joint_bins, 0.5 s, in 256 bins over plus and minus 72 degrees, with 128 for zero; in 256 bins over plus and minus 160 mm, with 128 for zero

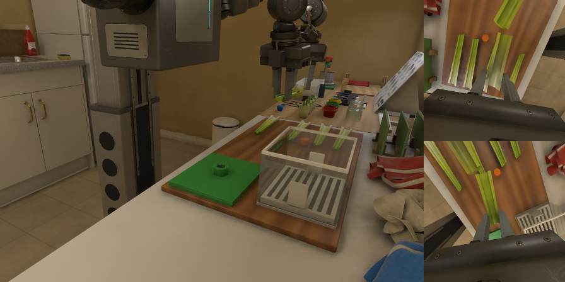R joints 107 3 -100 122 -68 3 140, 378 8 179, 5 13 -99, 94 -34 0, 21. L joints 110 34 -108 133 -66 7 96, 401 183 179, -1 -14 -99, -100 4 0, 34. Torso joints 731. Base. Camera 501 -726 318, -37 86 -35, 91 41 3

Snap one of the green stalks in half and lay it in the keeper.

129 161 121 133 129 130 98 38 125 97 130 98 131 135 114 68 128 128 128 128
